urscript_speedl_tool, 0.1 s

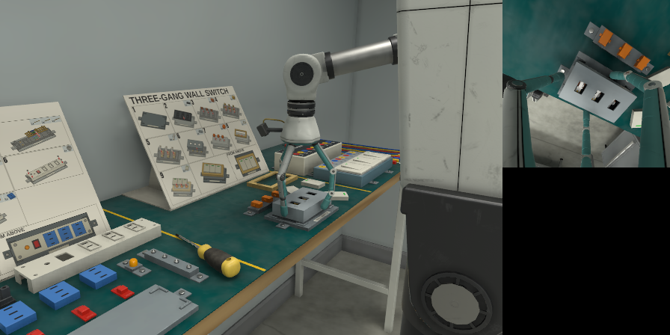R 108 324 848, 0 100 0, 59 -1 81, 103, tips 0 -56 199, 52 31 199, -50 29 199. Base. Camera 359, 0 27 96, 100 -1 0

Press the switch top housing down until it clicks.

speedl(in_tool([0.000, 0.000, 0.000, 0.00, 0.00, 0.00]), a=5)
rq_move(106)
set_thumb([0.000, 0.000, 0.000])
set_index([0.000, 0.000, 0.000])
set_middle([0.000, 0.000, 0.000])
set_base([0.000, 0.000, 0.00])
